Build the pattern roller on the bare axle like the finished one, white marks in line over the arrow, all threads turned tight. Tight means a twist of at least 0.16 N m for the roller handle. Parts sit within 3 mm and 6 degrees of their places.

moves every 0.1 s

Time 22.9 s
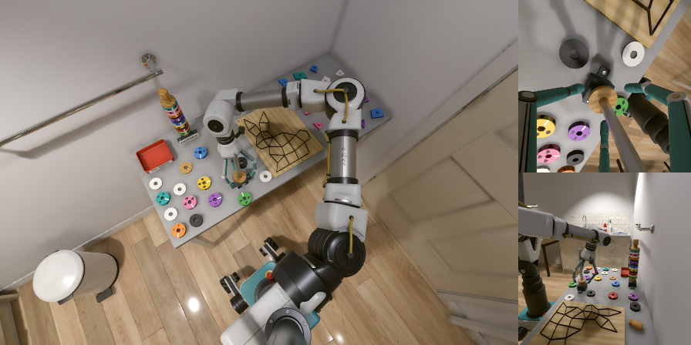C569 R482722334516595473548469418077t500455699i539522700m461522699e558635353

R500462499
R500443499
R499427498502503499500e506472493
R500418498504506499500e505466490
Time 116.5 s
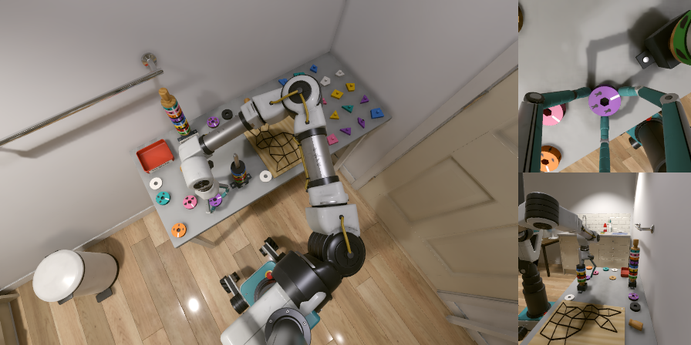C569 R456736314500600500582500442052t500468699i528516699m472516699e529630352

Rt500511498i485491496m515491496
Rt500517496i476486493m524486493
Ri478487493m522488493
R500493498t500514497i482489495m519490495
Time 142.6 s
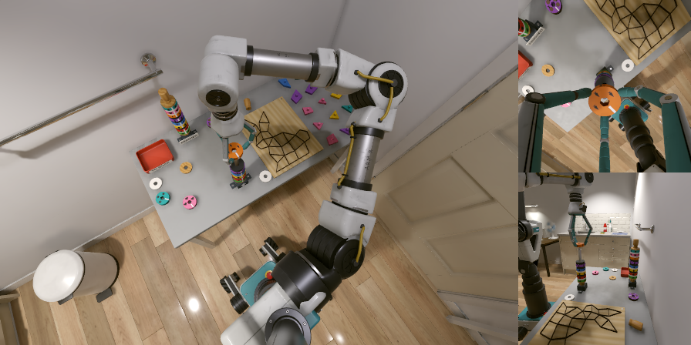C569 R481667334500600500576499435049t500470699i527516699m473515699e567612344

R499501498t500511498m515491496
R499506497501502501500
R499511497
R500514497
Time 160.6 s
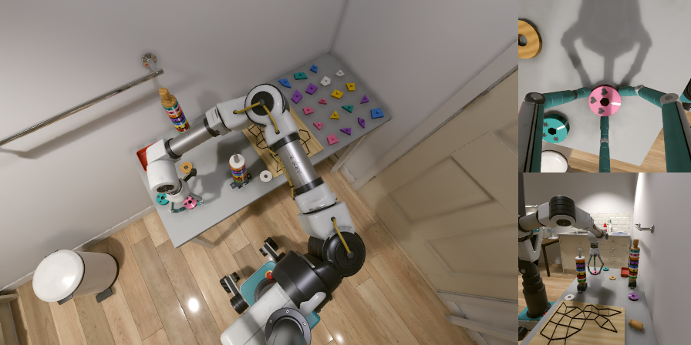C569 R432736311500600500534500406052t500468699i528516699m472516699e507628344

Rt500512497i485491496m515492496
Rt500518495i477487493m523487493
Rt500515496i480489494m519488494
R500493499t500512497i483490495m516489495
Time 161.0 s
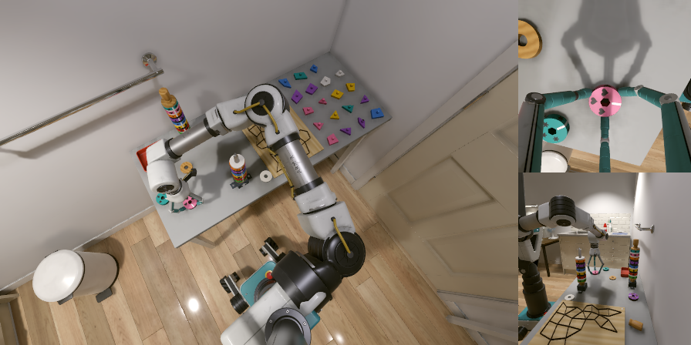C569 R432736311500600500534500406049t500470698i527516699m473516699e507628344

R500484499t500510498i485491496m515490496
R500466498t500509498i485492496m514491496
R500446498i486492496
R501430499
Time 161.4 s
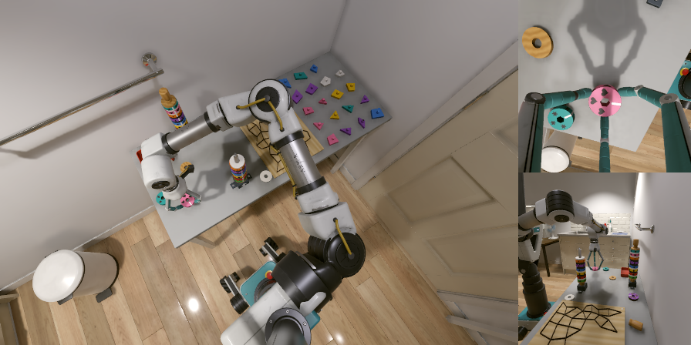C569 R432725311500600501534501406049t500470698i527516699m473516699e509624343

R502421499i485492496
R507420501e522465494
R514420505e527467495
R524424510e537470498
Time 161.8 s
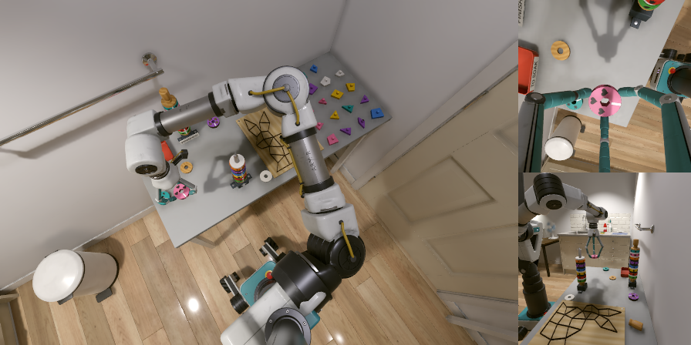C569 R434698313500600501534501406049t500470698i527516699m473516699e516612342

R535428514e547475501
R544436518e553481503
R552442522e559485503
R558450525500502499500
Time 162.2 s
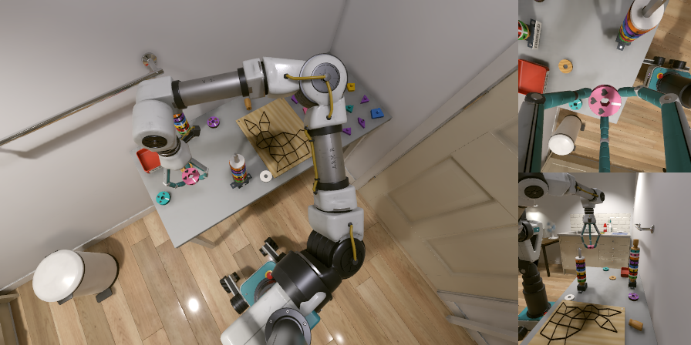C569 R449677319499600500534501406049t500470698i527516699m473515699e533604342

R563458527500504499500
R566468529500507499500
R568478530500510499500m516492496
R562488527500510499500e563515500
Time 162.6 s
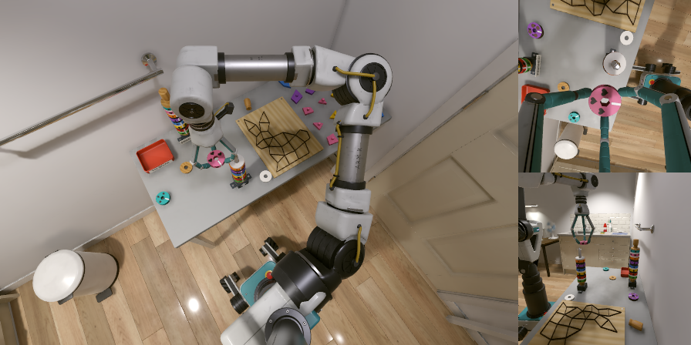C569 R471667329499600500526500404049t500470698i527516699m473516699e556605343

R549496521500508499500e550515499
R532501513500505499500e532512499
Re516506499
hold
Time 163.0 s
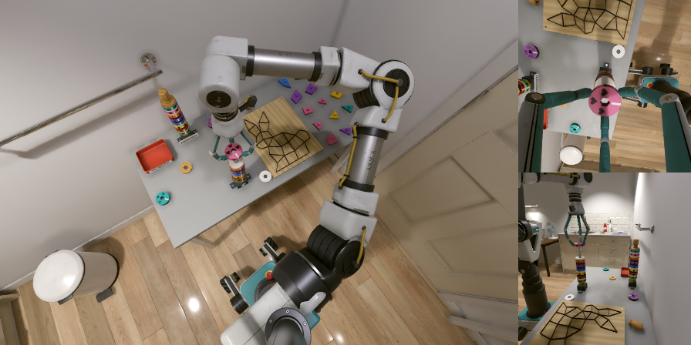C569 R481667334499600500521500402049t500470698i527516699m473516699e568608342

hold
hold
hold
R500504499500502500500
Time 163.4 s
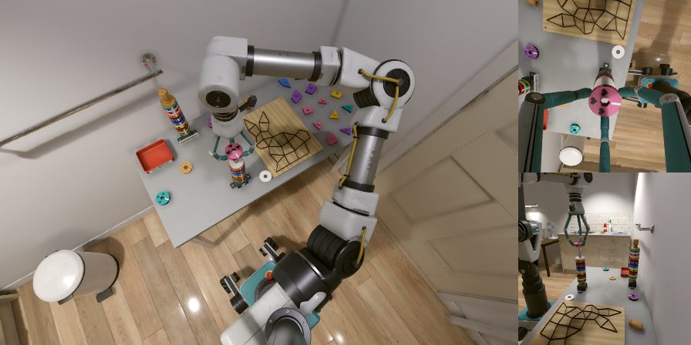C569 R481667334500600500521500402049t500470698i527516699m473516699e568608342

R500508500500504499500
R500512500
R500512500
R500513499
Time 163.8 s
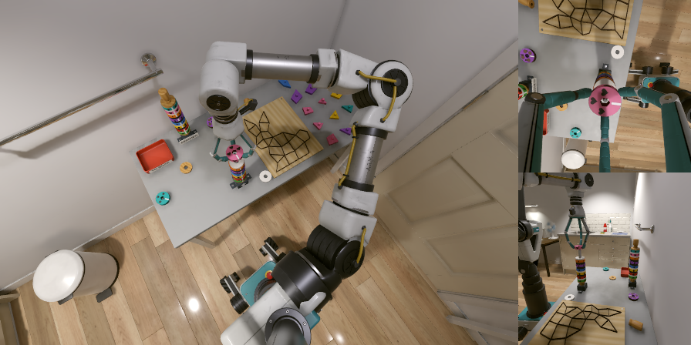C569 R481671334501600500517500401049t500470698i527516699m473516699e568609343

R500513498
R500515498
R500516498t500509499m515491496
R500519499
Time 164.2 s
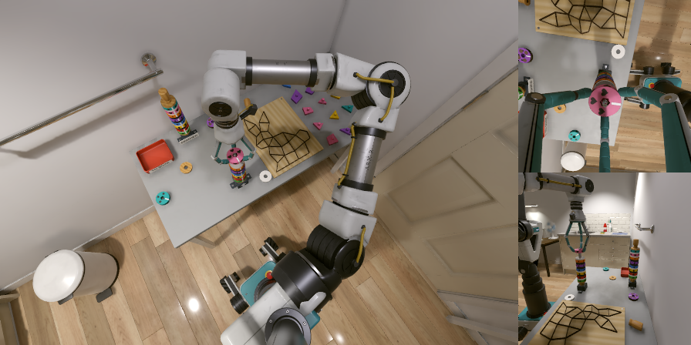C569 R481677334501600500517500401049t500470699i527516699m473516699e569611344

R501521499
R501520499m514492496
R500517499t500507499i488493497m512493497
R500510499t500506499i490494498m511494498
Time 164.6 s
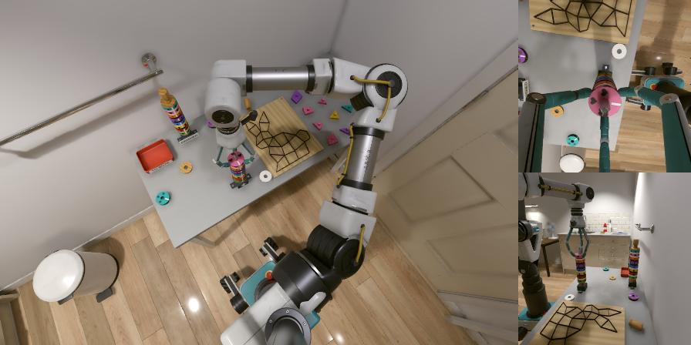C569 R481683334501600500517500401049t500470699i527516699m472516699e569614345

Rt500505499i491495498m510494498
Rt500504499m509495498
Ri492496498m508495498
hold
Rm510495497
Rt500502500i496497499m505497499
Rt500499500i500499500m500500501
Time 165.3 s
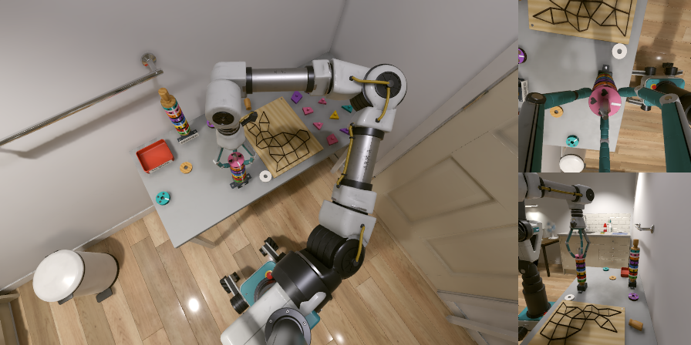C569 R481684335501600500517500401050t500469699i527516699m472516699e569615345

Ri501500500m499500500
Rt500498500i501501500m499501500
Rt500498500i502501500m498501500
Rt500497500i502502500m498501500
Rt500492500i507504500m493504500
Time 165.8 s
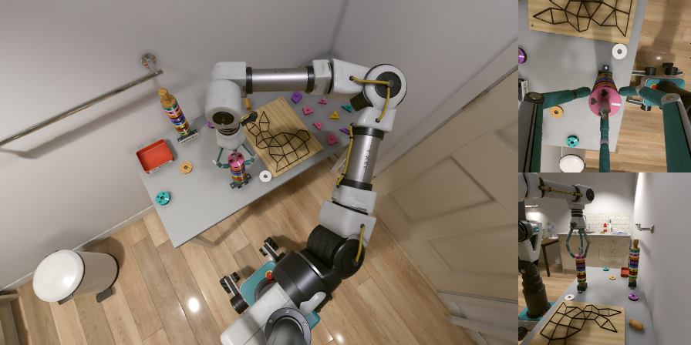C569 R481684335501600500517500401056t500466699i529518699m469517700e569615345

Rt500491500i508504500m493504500
Rt500493500
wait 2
Rt500499500
R500498499
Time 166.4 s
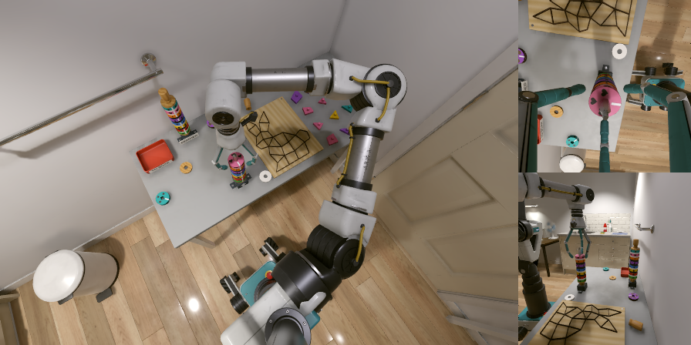C569 R481684334501600500517500401073t500457699i537521699m463521700e569615345

R500497499
R500492498
R500483498
R501474498500500501500
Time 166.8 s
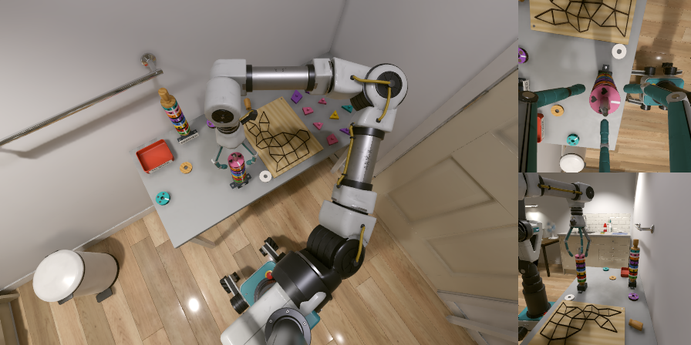C569 R481681334501600500517500401073t500457699i537521699m463521700e569614345

R503467499e508491494
R507468500499500502500
R513474500
R521486500499500502500
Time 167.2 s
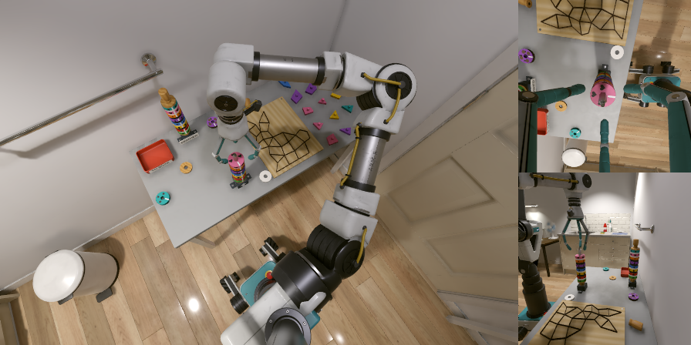C569 R484672335499600499517499401073t500457699i537521699m463521700e572611343

R532498502498500502500
R541514503497500503500
R547532504496500504500
R544550503496500505500
